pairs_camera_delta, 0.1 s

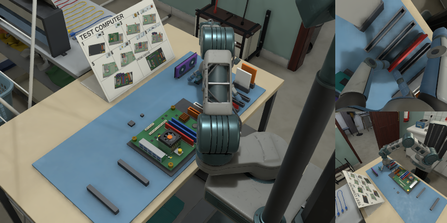R 189 -84 1513, 10 76 64, -66 54 -53, 19, tips 0 -19 158, 124 0 138, 0 19 158, -124 0 138. Base. Camera 1070, 1 -70 -72

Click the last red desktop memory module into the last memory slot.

position x=+0 y=+0 z=+0 rotation rx=+0.1 ry=+0.0 rz=+0.0 grip=-8 thumb thumb_x=+0 thumb_y=+5 thumb_z=+0 index index_x=+0 index_y=+0 index_z=+0 middle middle_x=+0 middle_y=-6 middle_z=+0 ring ring_x=+0 ring_y=+0 ring_z=+0 | base forward=+0 left=+0 turn_left=+0.0
